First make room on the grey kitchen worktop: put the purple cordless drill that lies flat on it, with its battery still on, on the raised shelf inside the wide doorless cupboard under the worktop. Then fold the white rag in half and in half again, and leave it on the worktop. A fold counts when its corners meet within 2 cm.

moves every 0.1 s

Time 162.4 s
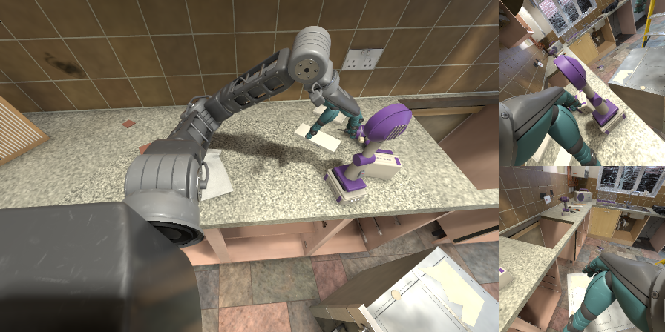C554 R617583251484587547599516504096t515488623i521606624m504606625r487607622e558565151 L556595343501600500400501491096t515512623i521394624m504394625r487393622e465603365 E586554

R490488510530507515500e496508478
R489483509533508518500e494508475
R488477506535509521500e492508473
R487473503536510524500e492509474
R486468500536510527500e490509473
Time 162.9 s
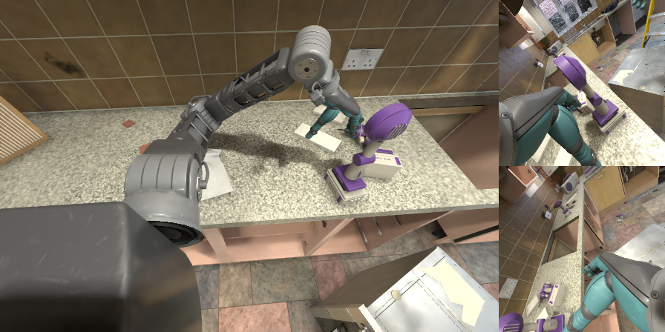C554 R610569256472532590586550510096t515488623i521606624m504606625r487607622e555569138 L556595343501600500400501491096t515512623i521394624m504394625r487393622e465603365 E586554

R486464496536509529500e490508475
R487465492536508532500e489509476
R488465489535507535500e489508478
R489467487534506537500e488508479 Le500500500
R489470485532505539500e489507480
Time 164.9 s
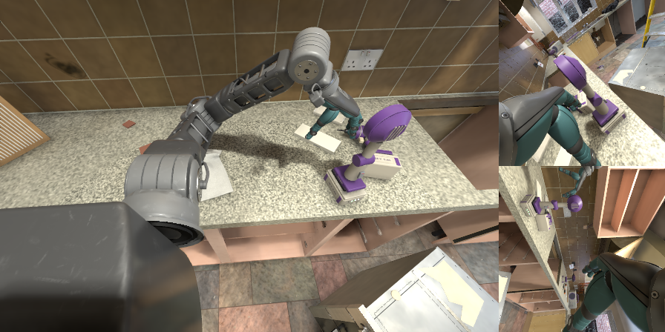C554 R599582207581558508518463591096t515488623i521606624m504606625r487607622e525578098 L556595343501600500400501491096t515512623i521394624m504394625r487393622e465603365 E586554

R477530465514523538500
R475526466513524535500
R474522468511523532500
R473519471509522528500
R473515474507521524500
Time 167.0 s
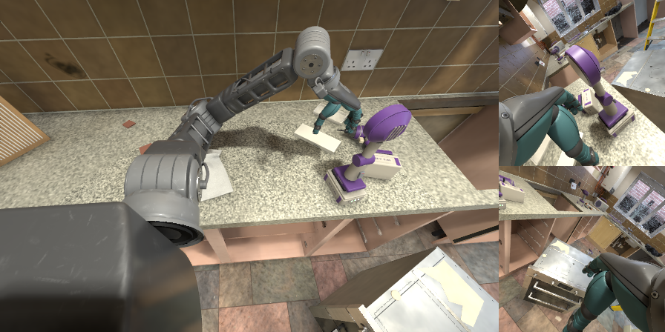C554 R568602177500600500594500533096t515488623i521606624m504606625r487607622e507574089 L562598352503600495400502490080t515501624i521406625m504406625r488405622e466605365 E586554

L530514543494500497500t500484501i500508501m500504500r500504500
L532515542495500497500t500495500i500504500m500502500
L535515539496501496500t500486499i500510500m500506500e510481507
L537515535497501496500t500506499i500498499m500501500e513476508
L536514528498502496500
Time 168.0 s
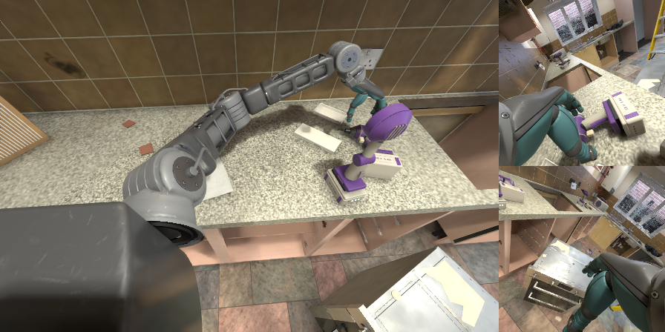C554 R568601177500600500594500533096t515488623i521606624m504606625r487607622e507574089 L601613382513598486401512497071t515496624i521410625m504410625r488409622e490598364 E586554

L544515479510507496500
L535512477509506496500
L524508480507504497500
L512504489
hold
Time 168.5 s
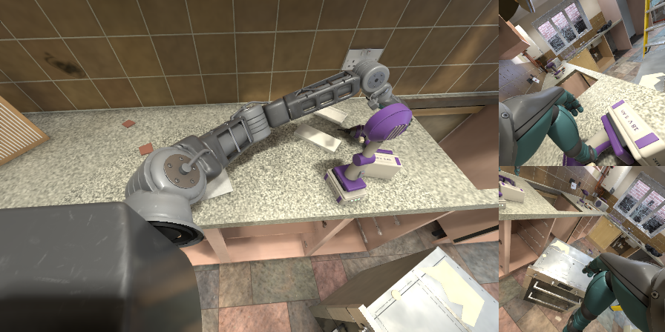C554 R568601177500600500594500533096t515488623i521606624m504606625r487607622e507574089 L617619373517599498402517508072t515497624i521410625m504410625r488409622e503602357 E586554

hold
L500500500501500500500
L500500500
hold
L500503500
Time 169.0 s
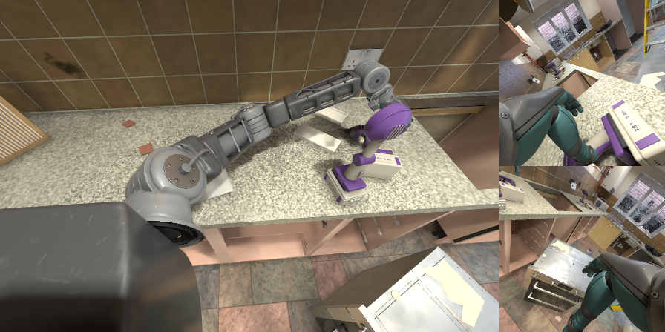C554 R568601177500600500594500533096t515488623i521606624m504606625r487607622e507574089 L617619373517599499402517508072t515497624i521410625m504410625r488409622e503602357 E586554

L502514500
L504527499
L505538498
L506543498
L506540499
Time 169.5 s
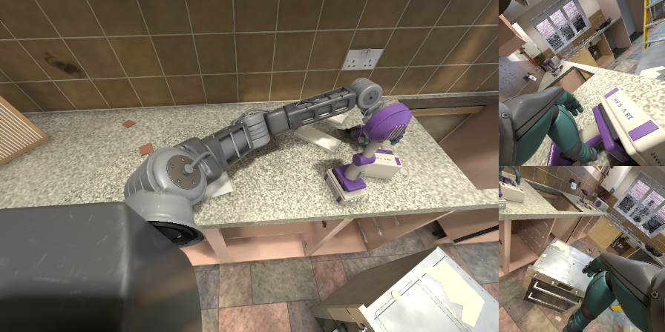C554 R568601177500600500594500533096t515488623i521606624m504606625r487607622e507574089 L619634372516599499402516508072t515497624i521410625m504410625r488409622e503607355 E586554

L505532499
L504525499
L503518499
L502509500
hold
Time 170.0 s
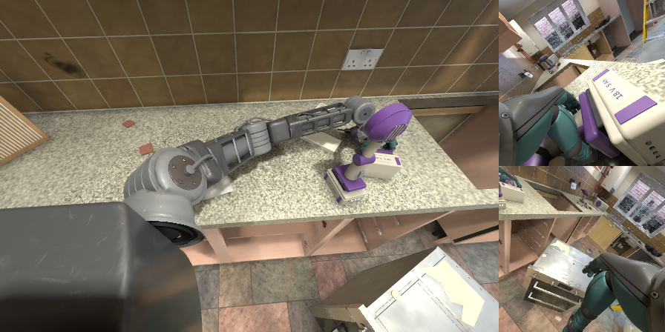C554 R568601177500600500594500533096t515488623i521606624m504606625r487607622e507574089 L621646372516599499402516508072t515497624i521410625m504410625r488409622e504611352 E586554

L500500500
hold
Lt500495500i500507500m500505500r500505500
hold
Li500506500m500505500r500505500
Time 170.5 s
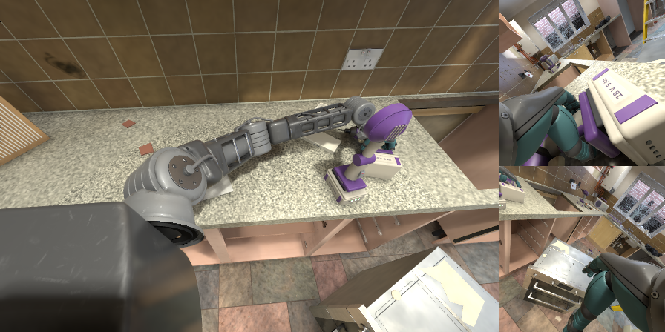C554 R568601177500600500594500533096t515488623i521606624m504606625r487607622e507574089 L621646372517599499402517508063t515493624i521416625m504414625r488413622e504611352 E586554

Lt500496500i500506500m500505500r500505500
Lt500496500i500506500m500505500r500505500
Lt500496500m500505500r500505500
Lt500496500i500505500m500505500r500505500
Lt500496500i500505500m500505500r500505500
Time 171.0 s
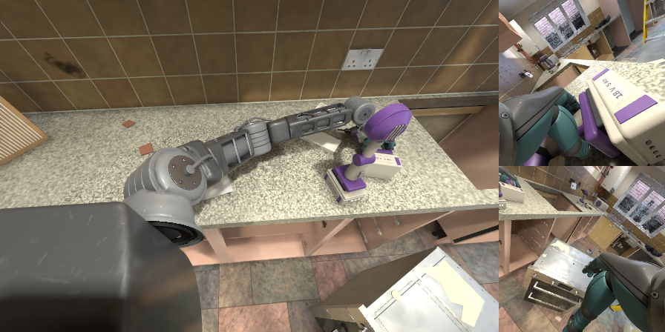C554 R568601177500600500594500533096t515488623i521606624m504606625r487607622e507574089 L621646372517599499402517508050t515487624i521424625m504421625r488421622e504611352 E586554

Lt500496500m500505500r500505500
Lt500496500i500504500m500505500r500505500
Lt500496500i500504500m500505500r500505500
Lt500496500i500504500m500505500r500505500
Lt500495500i500504500m500505500r500505500
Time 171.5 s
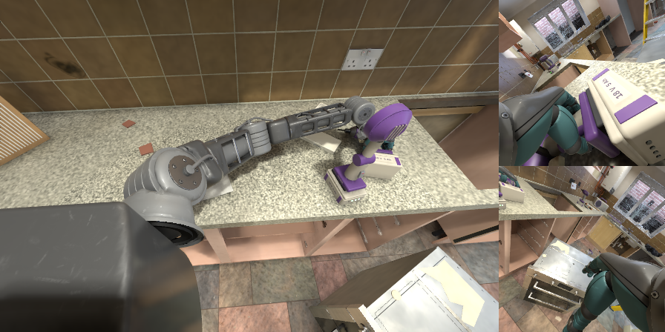C554 R568601177500600500594500533096t515488623i521606624m504606625r487607622e507574089 L621646372517599499402517508037t515482624i521430625m504429625r488428622e504611352 E586554

Lt500495500i500504500m500505500r500505500
Lt500495500i500504500m500505500r500505500
Lt500495500i500504500m500505500r500505500
Lt500495500i500504500m500505500r500505500
Lt500495500i500504500m500505500r500501500
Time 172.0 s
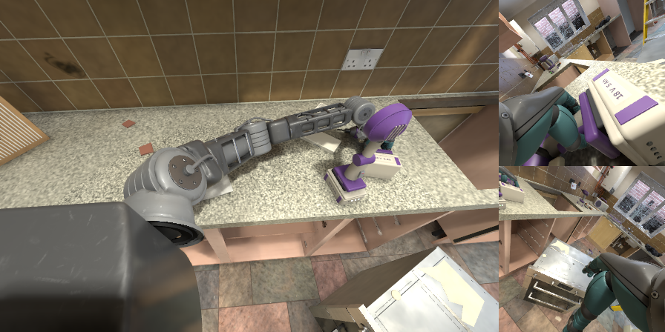C554 R568601177500600500594500533096t515488623i521606624m504606625r487607622e507574089 L621646372517599499402517508023t515474625i521436625m504436626r488435622e504611352 E586554

Lt500495500i500499500m500506500
Lt500498500i500501500m500501500r500501500
Lt501486496i500508498m500504498r500503499
Lt502475491i499515496m500507496r500504499
Lt503469487i499517494m500510495r500505498
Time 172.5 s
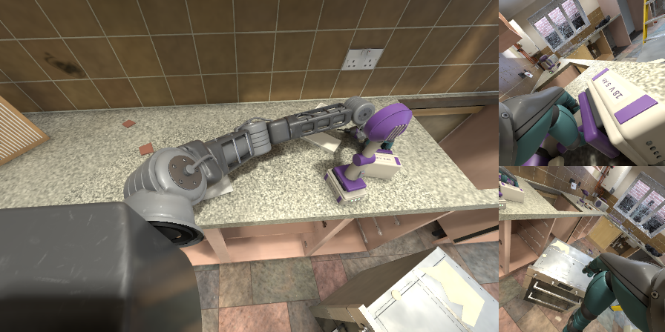C554 R568601177500600500594500533096t515488623i521606624m504606625r487607622e507574089 L621646372516599499402516508017t515470624i521438625m504438625r487435622e504611352 E586554

Lt503471488
Li500517494m501510496r501505499
Lt503472489
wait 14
L501497501
L501496501
hold
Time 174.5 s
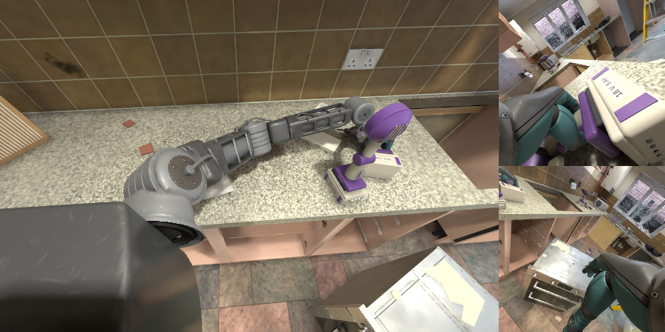C554 R568601177500600500594500533096t515488623i521606624m504606625r487607622e507574089 L621647372517599499402517508015t516469624i522439625m505440625r488437621e504611352 E586554

Lr500505498
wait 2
L501484501
L501471501
L499455506500501498500
L494444513500501498500
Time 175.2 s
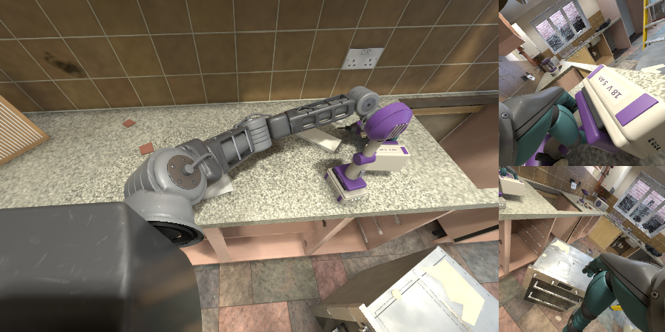C554 R568601177500600500594500533096t515488623i521606624m504606625r487607622e507574089 L621635373518598498402518509013t517469624i522440624m505441625r488437621e504609354 E586554

L481455526499502496500t501470487m500508496r500503499
L470473537498503494500
L460488541498504494500t500474489r500504499
L457487537497503494500
L455483530498502496500e457490516
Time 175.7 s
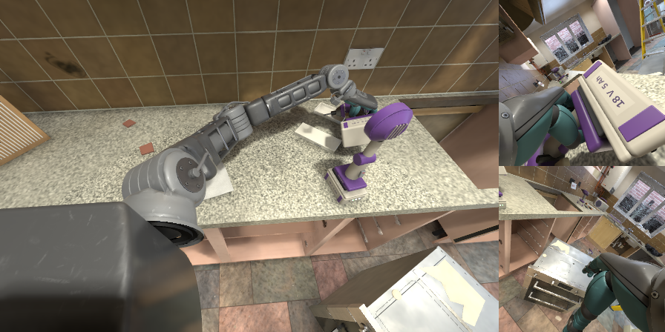C554 R568601177500600500594500533096t515488623i521606624m504606625r487607622e507574089 L604626389528596494405528513008t516466623i522442624m505443624r487437621e489605362 E586554

L454480523498501498500t502475490m500505498r501505498e456488514
L456479513498499499500e458492510
L458478505499498501500
L459476497499498503500
L457473490499497504500
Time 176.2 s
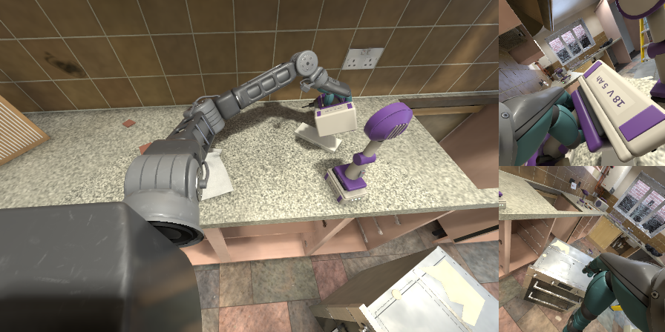C554 R568601177500600500594500533096t515488623i521606624m504606625r487607622e507574089 L579616392529595491405530511008t516466623i522442624m505443624r488438621e467604365 E586554

L456472483500495506500
L456472478500494507500
L460472473500493508500
L463472469500493509500
L465473466499493509500
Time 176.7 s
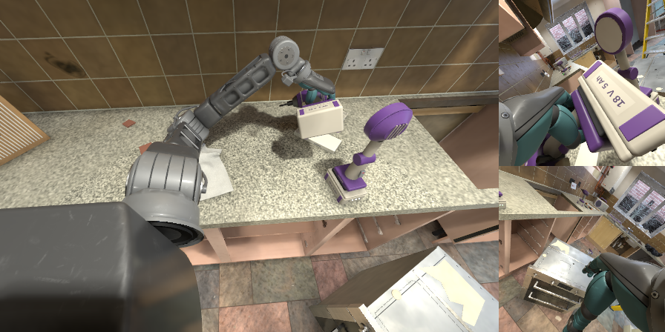C554 R568601177500600500594500533096t515488623i521606624m504606625r487607622e507574089 L557605376518598493402518501008t516466623i522442624m505443624r488438621e454611360 E586554

L467474465499492510500
L469475463499492510500
L471474461499492510500
L472475461498492511500
L473476460498492511500e502486508
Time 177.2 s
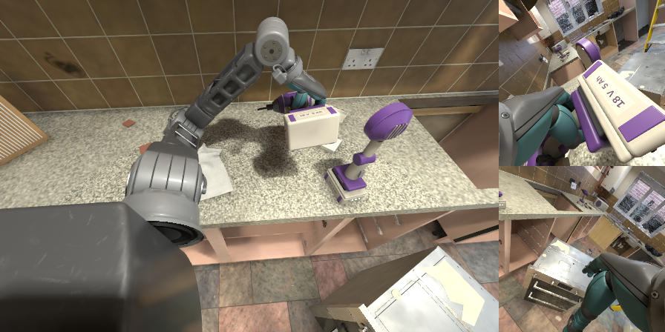C554 R568601177500600500594500533096t515488623i521606624m504606625r487607622e507574089 L540594354502600491401501487008t516466623i522442624m505443624r488437621e451610360 E586554

L476478463498492510500e505480510
L482481470498493508500t503475490m500504498e504477511
L488485481498495506500e503481510
L495490493
hold
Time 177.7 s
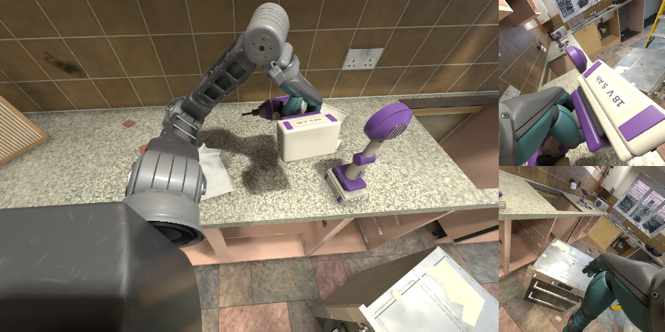C554 R568601177500600500594500533096t515488623i521606624m504606625r487607622e507574089 L532589341493599488403491479008t517466623i522441624m505443624r488437621e452603363 E586554

hold
hold
hold
L501495501501500501500
L501496502
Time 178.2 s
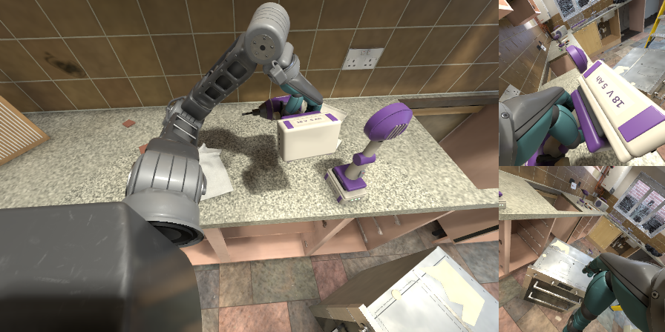C554 R568601177500600500594500533096t515488623i521606624m504606625r487607622e507574089 L532589342493599488403491479008t517466623i522441624m505443624r488437621e452603363 E586554

hold
L500496502
hold
hold
L501495501
R501503501 L501498501
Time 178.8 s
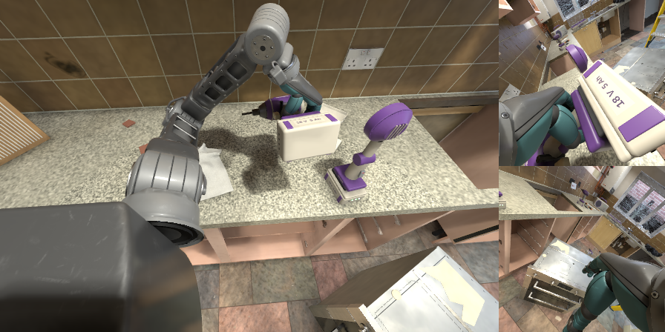C554 R568601177500600500594500533096t515488623i521606624m504606625r487607622e507574089 L532589342493599488403490479008t517465623i522441624m505443624r488437621e452603363 E586554

R501510501e499509500 L501505501e502507501
R500518501e498516499 L501513501e501515501
R500523501e498519499 L500518501e500518501
R500522501e498519499 L500517501t504476490r500506498e500518501
R500518501e499518500 L501514501e502515502
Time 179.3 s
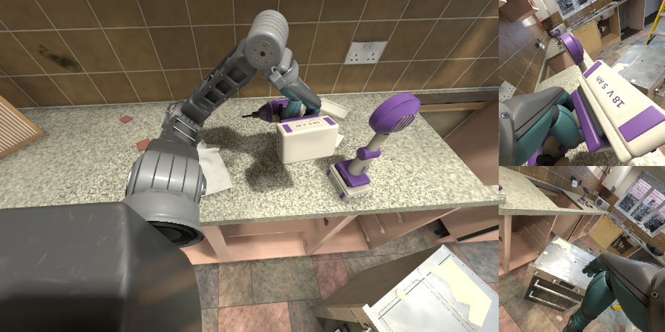C554 R568603177500600500594500533096t515488623i521606624m504606625r487607622e506574089 L532592342493599488403490479008t517465623i522441624m505443624r488437621e451605362 E586554

R501517500e499518500 L501512501e502513503
R501517501e500518500 L501512502e502513503
R500517501e500518500 L500512502e502514503
R500518501e500519500 L501513501e502515502
R501517501e499517500 L501512501e502513502
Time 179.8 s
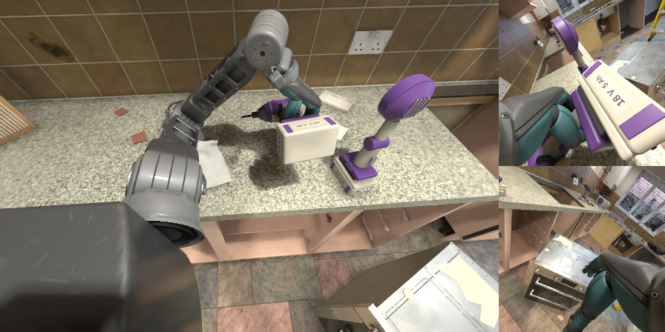C554 R568603177500600500594500533096t515488623i521606624m504606625r487607622e506574089 L532592342493599488403490479008t517466623i522441624m505443624r487438621e451605362 E586554

R501514501e500515500 L501509501e503510503
R501508501e501514500 L501503501e505506506
Le504500506
hold
hold
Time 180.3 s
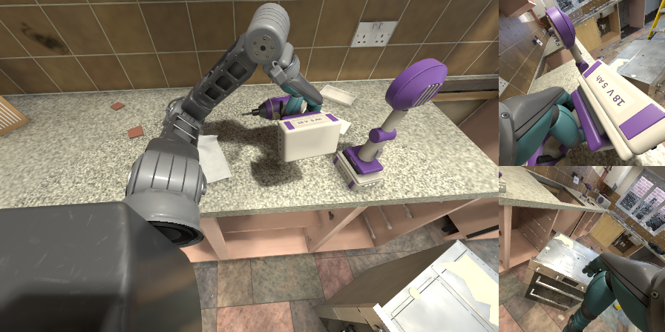C554 R568601178500600500594500533096t515488623i521606624m504606625r487607622e507573089 L533589342493599488403491479008t517466623i522441624m505443624r487438621e452603363 E586554

L500496501
hold
B500500502
B500500506
B500500513
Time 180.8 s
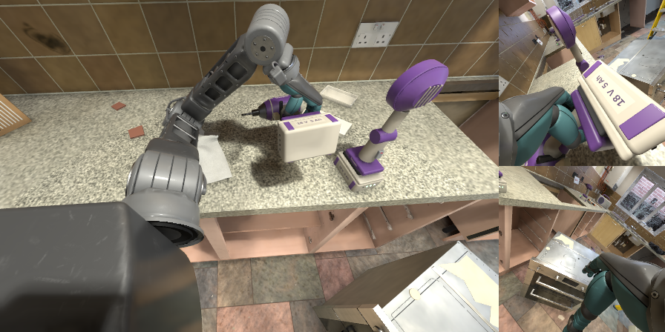C554 R568601177500600500594500533096t515488623i521606624m504606625r487607622e507573089 L532589342493599488403490479008t517466623i522441624m505443624r487438621e452603363 E586554

B500500520
B500500527
B499500533
B499500538
B499500544
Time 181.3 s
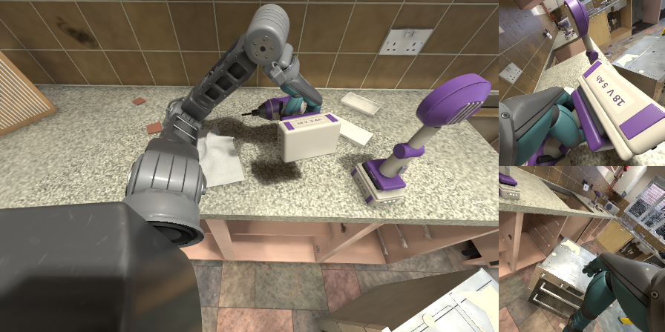C554 R568601178500600500594500533096t515488623i521606624m504606625r487607622e507573089 L532589342493599488403490479008t517466623i522441624m505443624r487438621e452604363 E586554

Lt502476490r501507497 B500500550
B500500555
B499500560
B499500565
B499500569
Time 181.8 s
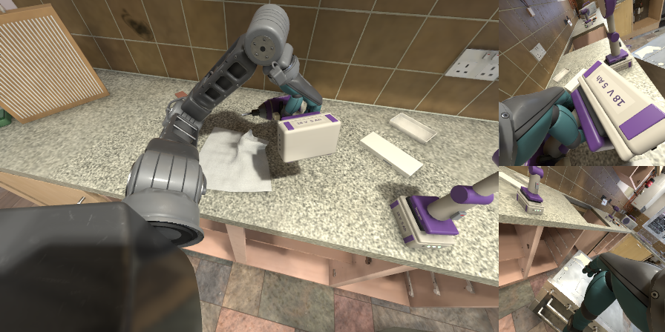C554 R568601177500600500594500533096t515488623i521606624m504606625r487607622e507573089 L532589342493599488403491479008t517466623i522441624m505443624r488438621e452604363 E586554

B499501572
B499501576
B499500579
R500500500 B499500581
B499501582
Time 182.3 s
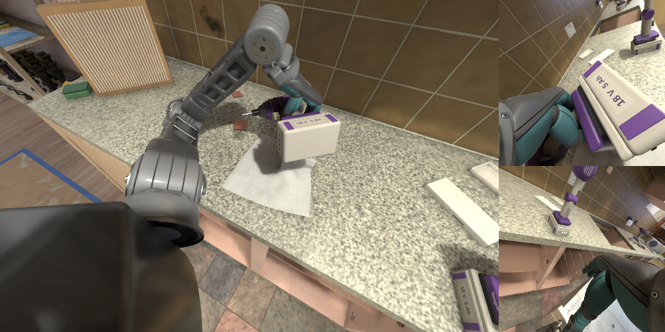C554 R568601177500600499594500533096t515488623i521606624m504606625r487607622e507573089 L532589342493599488403491479008t517466623i522441624m505443624r488438621e452604363 E586554

B499501584
B499501585
B499501585
B499501584
B499501584
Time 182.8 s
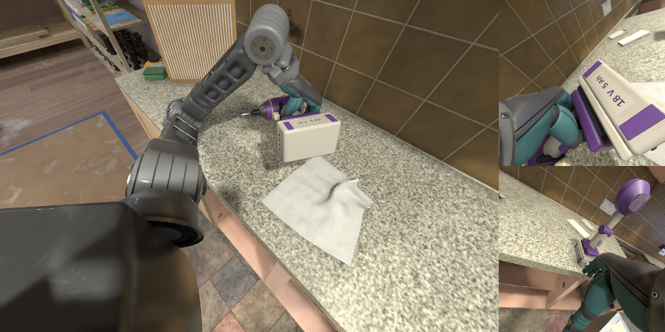C554 R568601177500600499594500533096t515488623i521606624m504606625r487607622e507573089 L532589342493599488403491479008t517466623i522441624m505443624r488438621e452604363 E586554

B499501583
B500501581
B500501578
L502495501501500500500 B499501575
B499501572
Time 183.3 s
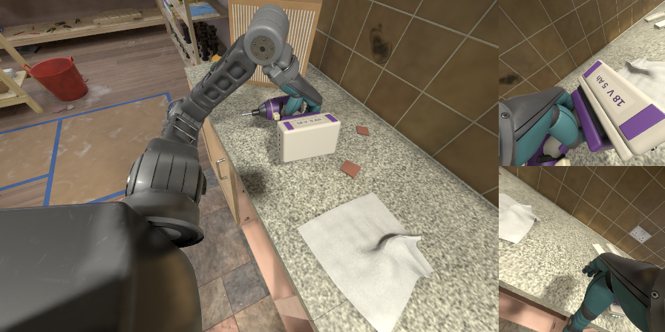C554 R568601177500600499594500533096t515488623i521606624m504606625r487607622e507574089 L533589342493599488403491479008t517466623i522441624m505443624r488438621e451604363 E586554

L500495501 B500501569
B500500565
B500500560
B500501555
B500501550
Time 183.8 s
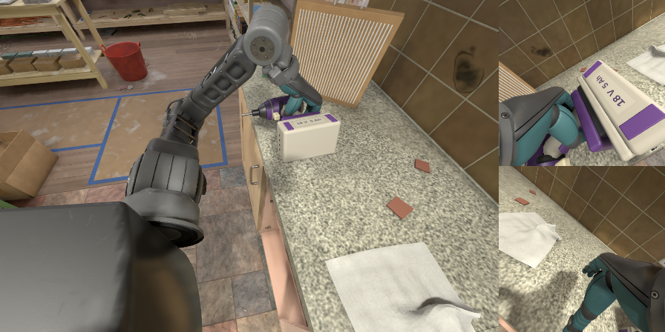C554 R568601177500600499594500533096t515488623i521606624m504606625r487607622e507573089 L532589342493599488403491479008t517466623i522441624m505443624r488438621e451604363 E586554

B500501545
B500500539
B500500532
B500500526
B500500520
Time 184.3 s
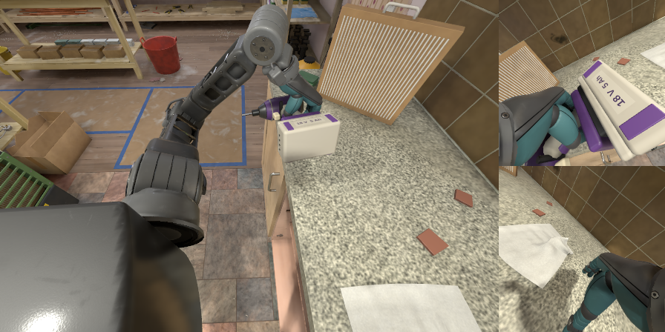C554 R568601177500600499594500533096t515488623i521606624m504606625r487607622e508573089 L532589342493599488403491479008t517466623i522441624m505443624r488438621e450604363 E586554

B500500513
B500500506
hold
hold
Lt502477491 E498500
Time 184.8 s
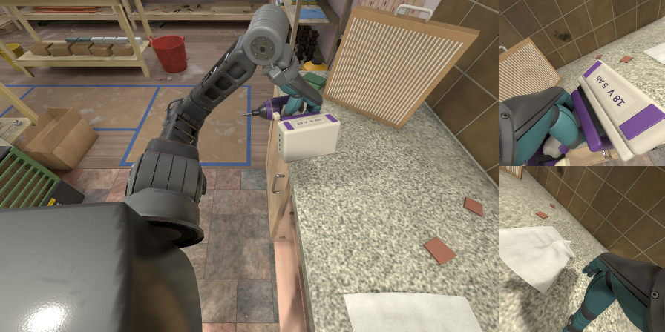C554 R568601177500600500594500533096t515488623i521606624m504606625r487607622e507573089 L532589342493599489403491479008t517466623i522441624m505443624r488438621e451604363 E586554

E484503
E459507
E428513
E398518
E372522
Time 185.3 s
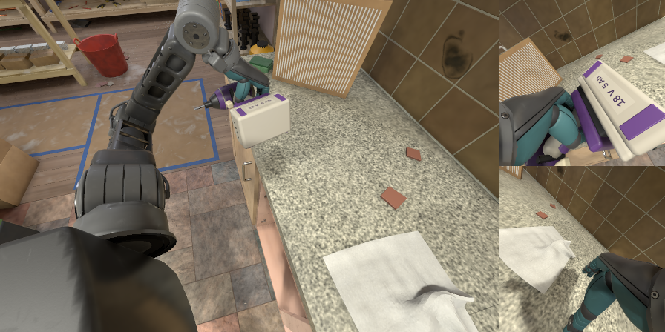C557 R581600201500600500579500561096t515488623i521606624m504606625r487607622e551572098 L495588346497599487414491449008t517466623i522441624m505443624r488438621e412603341 E567557

E353525
E342527
E341528
E349526
E366523
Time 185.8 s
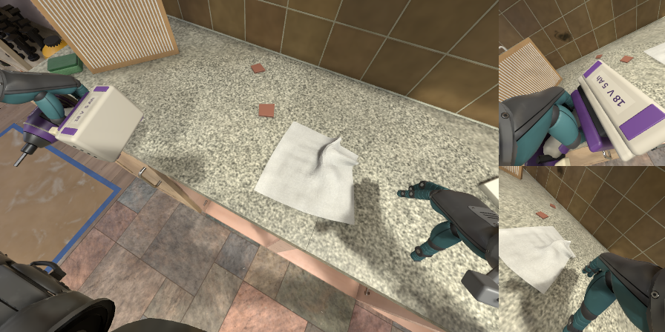C565 R580597264500600500516500599096t515488623i521606624m504606625r487607622e629570168 L419586311507599489472491404008t517466623i522441624m505443624r488438621e361600250 E524565

E390519
E421514
hold
hold
hold
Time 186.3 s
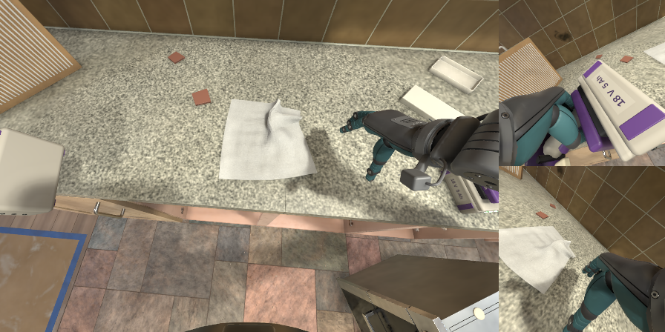C569 R561596293500600500475500597096t515488623i521606624m504606625r487607622e644569225 L394585271511599492513491401008t517466623i522441624m505443624r488438621e366599192 E500569

hold
hold
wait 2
L497506493498501498500e503506489
L495519484497503494500e511515470
L495531476496504492500e519522457
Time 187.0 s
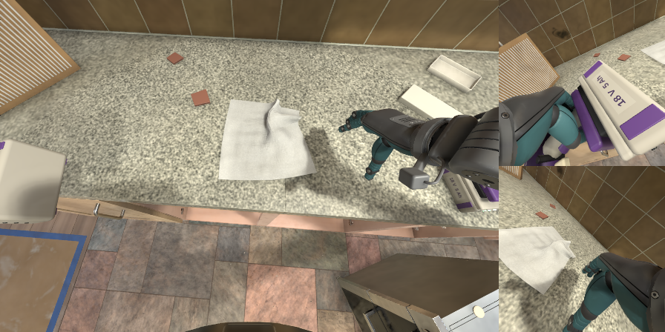C569 R560596294500600500474500597096t515488623i521606624m504606625r487607622e644569226 L393588268513599491512490401008t517466623i522441624m505443624r488438621e369603185 E500569

L495536473495505491500e523520453
L496540473495505491500e526520456
L497540474495506492500e528521463
L499541476495506493500e529520469
L502541478495506493500t502475489m500505497r500503499e529516472
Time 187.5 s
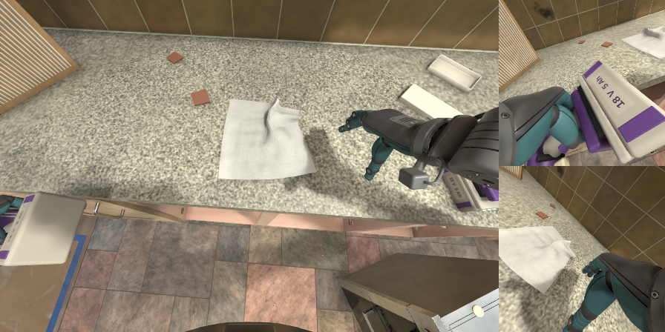C569 R560596294500600500474500597096t515488623i521606624m504606625r487607622e644569226 L393613252530594481499480402008t516465623i522441624m505443624r488438621e386614164 E500569

L505543479495506494500e528512474
L507543481495506495500e526508477
L509543483496507495500e525508481
L512543485497507496500e526510486
L515543488497507498500
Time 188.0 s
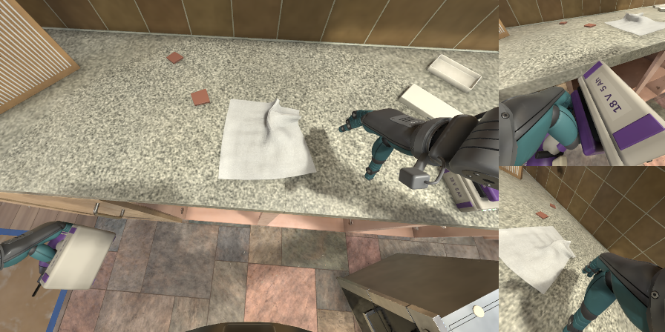C569 R560596294500600500474500597096t515488623i521606624m504606625r487607622e644569226 L398639241538588470484474405008t513464622i522441624m504442624r487435622e402620153 E500569

L518542491498508499500
L521542494500508499500
L523541496501508500500
L527539499501509501500
L529538501502509501500
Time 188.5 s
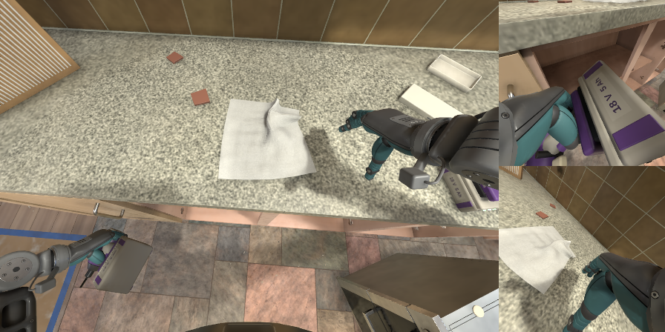C569 R560596294501600500474500597096t515488623i521606624m504606625r487607622e644569226 L410665237535586463469474409008t513464622i522441624m504442624r487435622e411622148 E500569

L530536504503509502500
L532534507504508502500
L535532510505508502500
L536531512506509503500e514513506
L537529513507509504500e516514507
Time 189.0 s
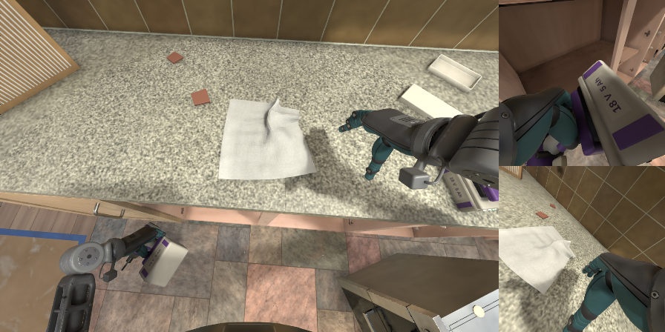C569 R560596294500600500474500597096t515488623i521606624m504606625r487607622e644569226 L429686241527590464455479413008t513464622i522441624m504442624r487435622e417627151 E500569

L538528515508508503500e514513508
L538526516509508503500e506510509
L537523517509507503500e505510510
L531517515507506503500e507509509
L524511512506504502500
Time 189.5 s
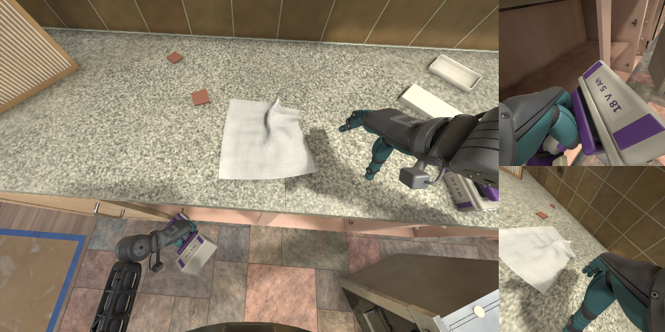C569 R560596294500600500474500597096t515488623i521606624m504606625r487607622e644569226 L447702248519595473444488418008t514464622i522441624m504442624r487435622e422633157 E500569

L513504507504502502500
L503498503
hold
hold
L501496514501497501500
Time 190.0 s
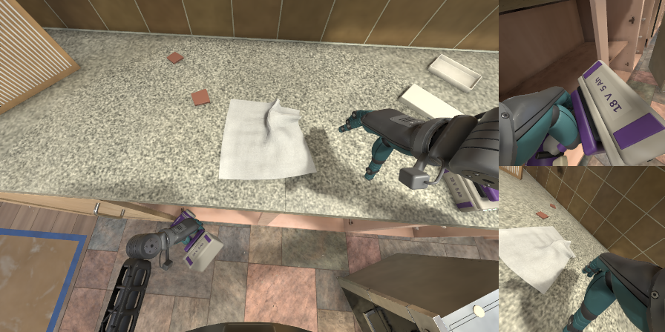C569 R560596294500600500474500597096t515488623i521606624m504606625r487607622e644569226 L452705251516596477442490419008t514465622i522441624m504442624r487435622e423635158 E500569

L504498528501494502500e500512517
L506500542502492503500e498516527
L506500548502491504500e504518532
L506501550503491504500e501517536
L506501551503491504500e503515536
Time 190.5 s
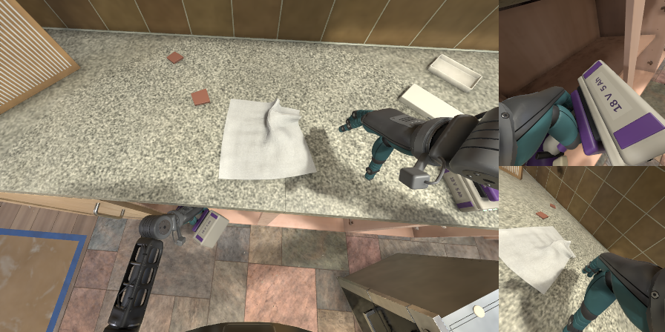C569 R560596294500600500474500597096t515488623i521606624m504606625r487607622e644569226 L455708271516597482455491411008t514465622i522441624m504442624r487435622e424643172 E500569

L504501551504492504500e502513538
L504500552504493504500e501511539
L502501551504494505500e504510540
L501501551504495505500e500506541
L501501551504495505500e502504542
